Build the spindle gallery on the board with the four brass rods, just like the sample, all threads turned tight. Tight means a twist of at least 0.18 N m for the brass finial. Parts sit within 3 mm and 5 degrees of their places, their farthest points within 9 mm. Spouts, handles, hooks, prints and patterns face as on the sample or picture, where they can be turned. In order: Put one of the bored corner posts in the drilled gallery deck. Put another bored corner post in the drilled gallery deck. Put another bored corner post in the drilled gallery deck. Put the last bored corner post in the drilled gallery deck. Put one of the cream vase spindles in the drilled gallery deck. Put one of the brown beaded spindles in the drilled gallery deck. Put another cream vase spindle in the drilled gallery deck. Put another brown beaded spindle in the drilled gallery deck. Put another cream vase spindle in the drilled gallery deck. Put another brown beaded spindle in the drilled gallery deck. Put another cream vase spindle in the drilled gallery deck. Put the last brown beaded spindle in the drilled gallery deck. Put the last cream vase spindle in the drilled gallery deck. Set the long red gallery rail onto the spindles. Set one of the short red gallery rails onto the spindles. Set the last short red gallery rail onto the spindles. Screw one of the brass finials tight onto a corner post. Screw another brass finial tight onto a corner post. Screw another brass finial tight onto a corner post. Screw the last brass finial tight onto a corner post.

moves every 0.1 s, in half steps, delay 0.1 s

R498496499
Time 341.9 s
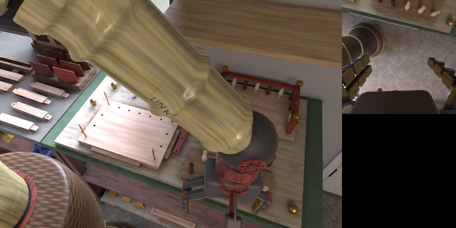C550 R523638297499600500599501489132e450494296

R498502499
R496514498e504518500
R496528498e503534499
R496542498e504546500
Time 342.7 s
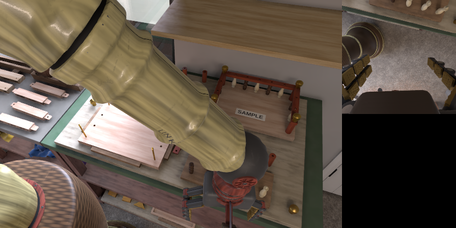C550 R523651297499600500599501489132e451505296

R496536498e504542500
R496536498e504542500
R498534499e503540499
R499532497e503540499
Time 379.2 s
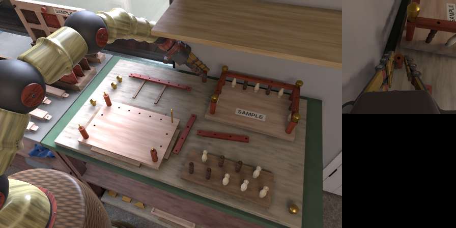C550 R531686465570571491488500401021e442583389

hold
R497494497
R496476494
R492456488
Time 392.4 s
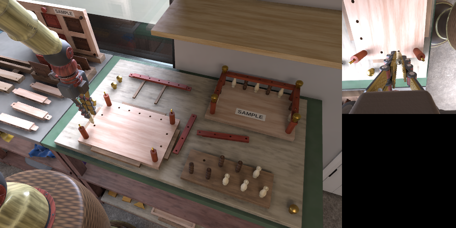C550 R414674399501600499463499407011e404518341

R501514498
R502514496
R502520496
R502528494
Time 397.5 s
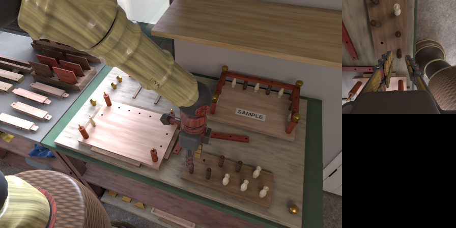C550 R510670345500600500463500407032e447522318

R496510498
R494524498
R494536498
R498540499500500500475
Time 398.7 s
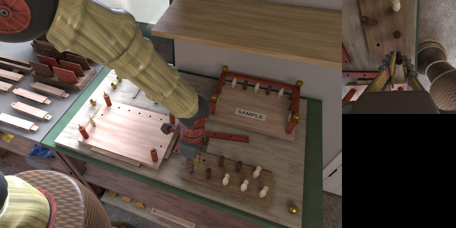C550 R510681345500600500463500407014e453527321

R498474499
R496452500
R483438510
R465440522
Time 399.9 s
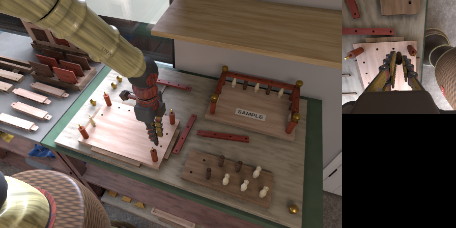C550 R477669370501600499463499407014e431517326

R411500565
R411502565
R409502564503500503500
R409502564
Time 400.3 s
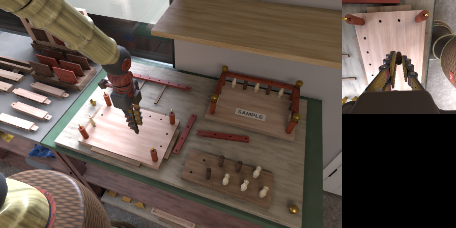C550 R458670384501600499463499407014e423517332

R411502565
R411504565
R411502565
R411502563
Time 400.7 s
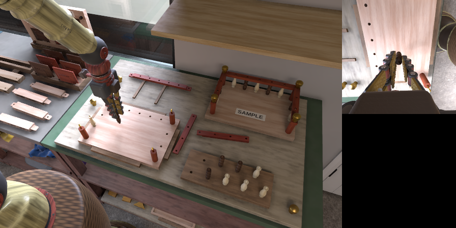C550 R439671398501600499463499407014e415518339

R418502562
R428502555
R445500538
R467498523
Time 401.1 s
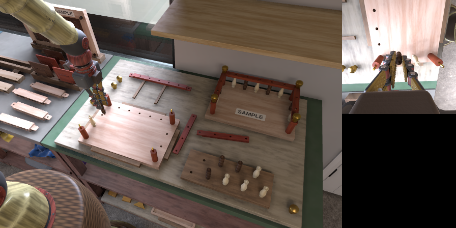C550 R422672411501600499463500407014e408520347

R485498511
hold
hold
hold
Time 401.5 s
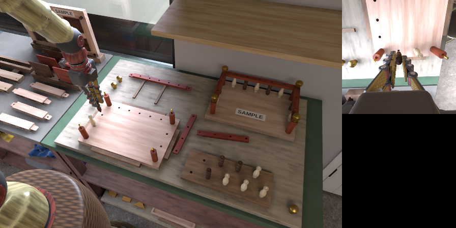C550 R419672413500600500463500407014e406521348

hold
hold
R503498497
hold
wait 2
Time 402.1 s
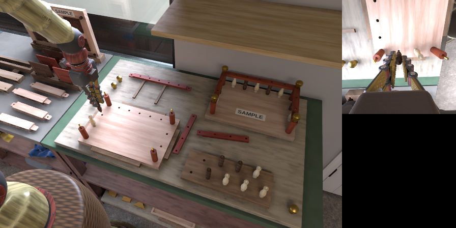C550 R419672413500600500463500407014e407521348

R501508498
R499518497
R499520497
R501514498
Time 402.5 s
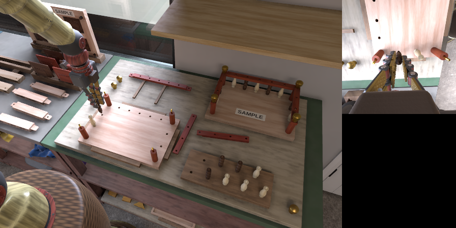C550 R419675413500600500463500407014e407522350

R501514498
R501516498
R500524496
R501534492
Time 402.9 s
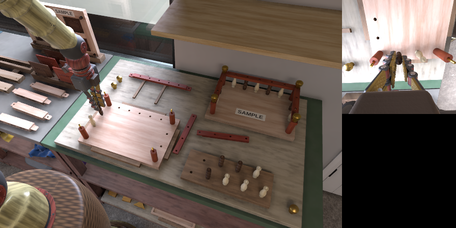C550 R419678413500600500463500407014e407524352

R501534492
hold
hold
R500508496498500499518
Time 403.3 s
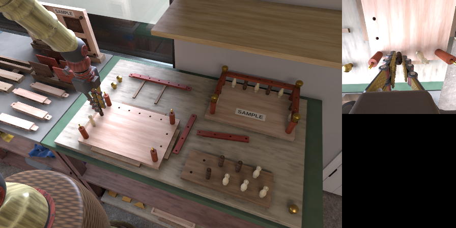C550 R419680413500600501463501407014e408525354

R501500498
R501498498
hold
R501498498502500501500
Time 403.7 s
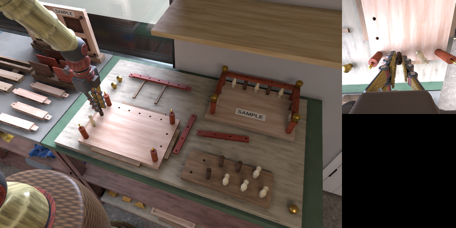C550 R419680413500600499463500407014e407525354

hold
hold
R502492496
R501476498
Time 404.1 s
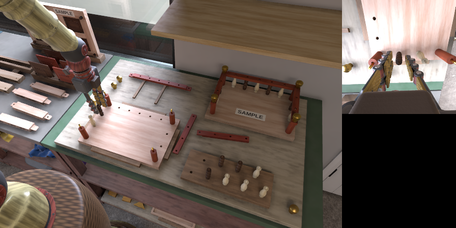C550 R419681413500600500463500407032e407525354

R503456497
R513446488
R529448477
R554466464
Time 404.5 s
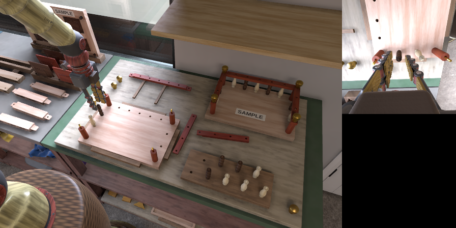C550 R420673412500600500463500407032e407521348

R576486451
R588498443
R592498440
R590500438
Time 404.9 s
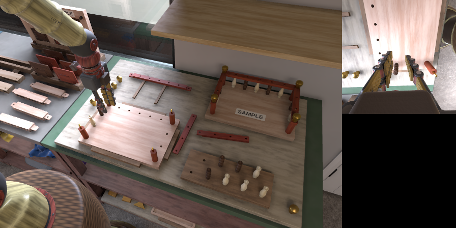C550 R434669403499600501463500407032e413518341

R589500437
R590498440
R590498440
R590500440
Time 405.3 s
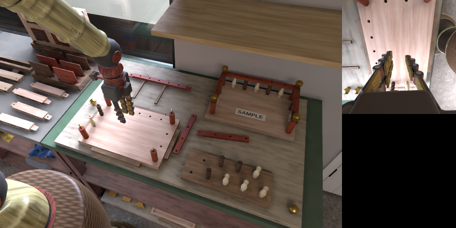C550 R454669390499600501463500407032e420517335

R588500439
R588498439
R590498440
R590498440
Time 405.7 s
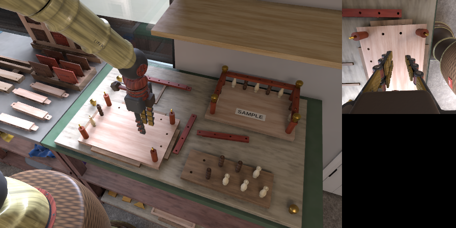C550 R473669377499600501463500407032e429518330

R587498441
R589498441
R588500439
R588498439
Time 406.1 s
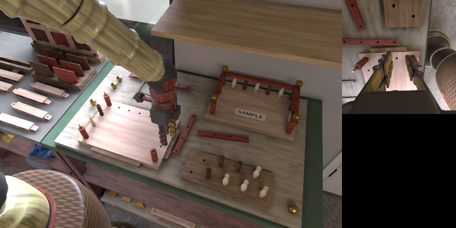C550 R492670365499600501463500407032e438520325

R588498439
R587498441
R587498441
R589498441
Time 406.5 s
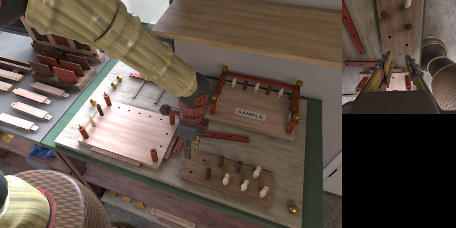C550 R511670352499600501463500407032e448523321

R587498441
R581498445
R570498451
R552498463
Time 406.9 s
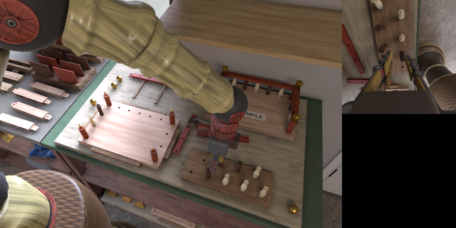C550 R530670340499600501463500407032e459528316

R531498476499500497500
R515496489
hold
hold
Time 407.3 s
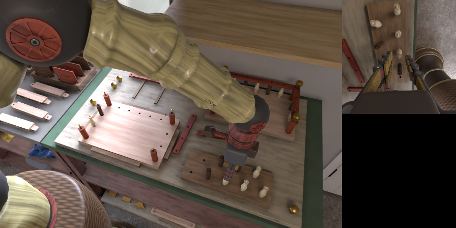C550 R538670334499600501463500407032e463531314

hold
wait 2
R496496498
R494496500
hold
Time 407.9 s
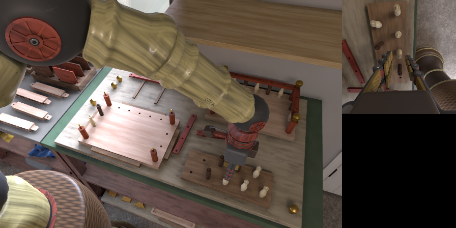C550 R538670334500600500463500407032e463531314

hold
hold
R496508498
R496522498
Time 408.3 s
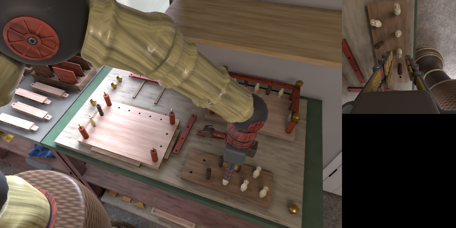C550 R538670335500600500463500407032e463530314

R496536498
R496538498500500500468
R496532498
R496518498
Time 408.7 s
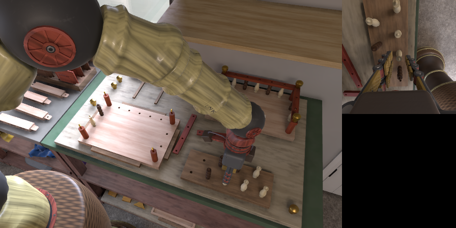C550 R538677335499600500463500407032e466534315

R498506499
Re513494505
R499496497
hold
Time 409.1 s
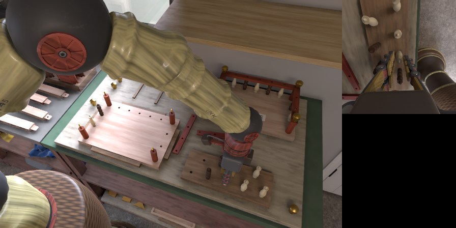C550 R538680335500600500463500407018e468535315

hold
R496494498
R496474498
R496450500
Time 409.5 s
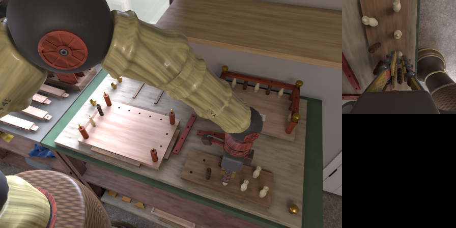C550 R538680335500600500463500407012e468535315

R485422509
R469412522
R448426541
R431456558
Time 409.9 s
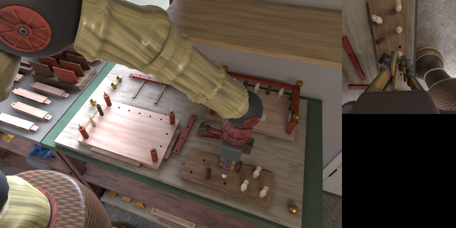C550 R535666337500600500463500407011e459527315

R420482569
R414498573
R412504572
R413502570
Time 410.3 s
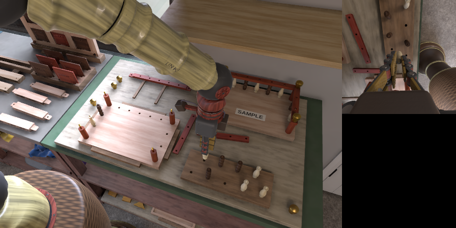C550 R519661351500600499463500407011e448521319

R413502570
R412504572
R412504572
R414502573
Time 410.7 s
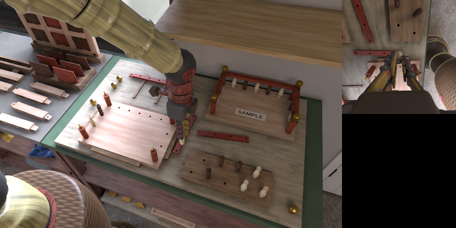C550 R500662367500600499463500407011e439519325

R414502573
R414502573
R412504572
R412504572
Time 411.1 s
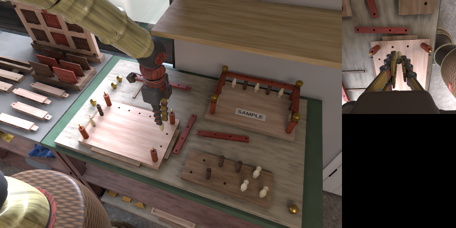C550 R485663381501600499463500407011e431518332

R412504572
R412504572
R412502572
R414502573
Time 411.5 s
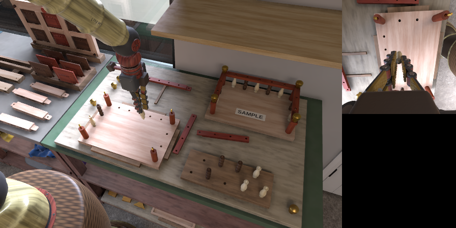C550 R464665399501600499463499407011e424519339

R414502573
R415504571
R424508564
R438514550
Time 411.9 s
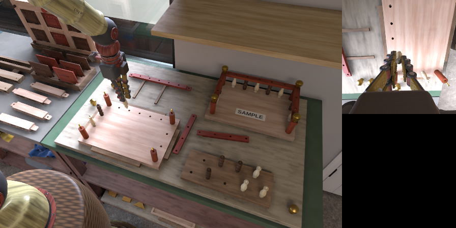C550 R445666414501600499463500407011e417521347

R464522530
R484526513
R497518503
hold
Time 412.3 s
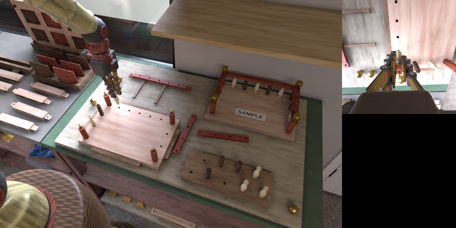C550 R436671422500600499463500407011e415524354

R501496498
hold
hold
hold
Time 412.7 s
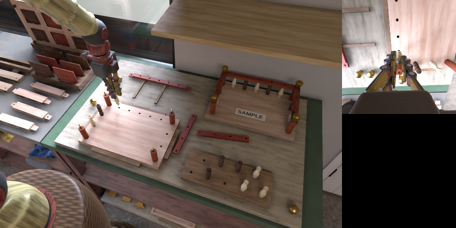C550 R436672422500600500463500407011e415525354

R501498498
hold
hold
R501496498
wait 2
R498508499
R496520500
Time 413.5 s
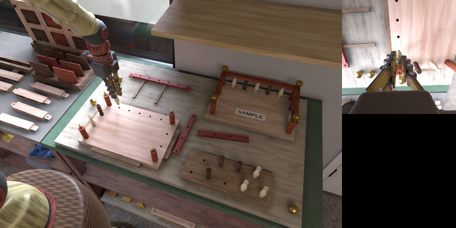C550 R437672422500600500463500407011e415525354

R498520499
R500514500
R499512497
R500516496
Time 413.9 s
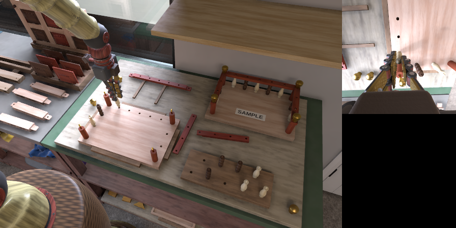C550 R436676423500600500463500407011e416527357

R498526495
R499534493
R499536491
hold
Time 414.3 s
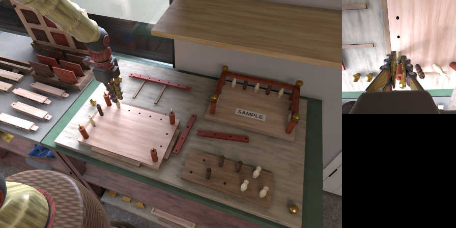C550 R436679423500600501463501407011e416529359

hold
R500510496497500501521
R499500497
R499498497
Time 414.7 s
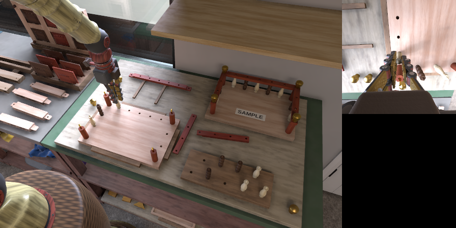C550 R436680423500600500463500407011e416529359

Re503494510
hold
hold
hold
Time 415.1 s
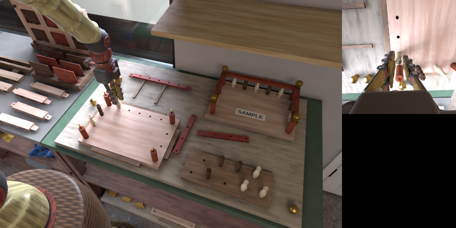C550 R436680423500600500463500407023e416529360

R499492497
R501476498
R503456497
R512448486
